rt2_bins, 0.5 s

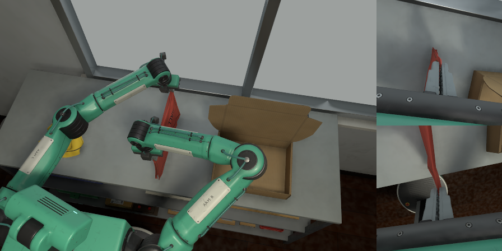R 436 -155 278, 1 -13 -99, 1 -99 13, 2. L 758 -158 278, 26 -14 -96, -3 -99 13, 3. Base. Camera 5 -367 1457, 45 8 -89, 17 -98 0

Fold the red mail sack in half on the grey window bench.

0 128 128 128 128 128 126 255 128 128 128 129 127 127 243 128 128 128
